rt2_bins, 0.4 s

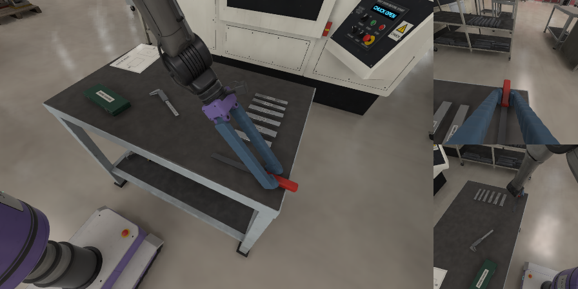R 563 -679 30, 1 -65 -76, -100 -1 0, 27. Camera 223 -656 557, 55 28 -79, 45 -89 0

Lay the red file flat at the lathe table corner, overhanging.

0 128 128 127 128 127 128 254
